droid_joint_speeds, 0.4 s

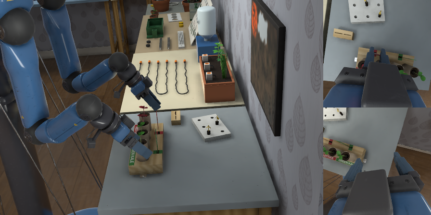R joints 36 -8 133 34 -103 -47, 420 -315 190, 56 26 -79, 42 -91 0, 94. L joints -38 0 123 -20 -95 31, 458 15 165, 55 -1 -84, 0 -100 0, 20. Torso joints 711. Base. Camera 561 -1430 880, -5 89 -45, 100 1 -9

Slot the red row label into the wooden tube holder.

[0.00, 0.00, 0.00, 0.00, 0.00, 0.00, 0.00, 0.00, -0.07, -0.14, 0.00, 0.20, 0.07, 0.81, 0.000, 0.000, 0.000, 0.000]
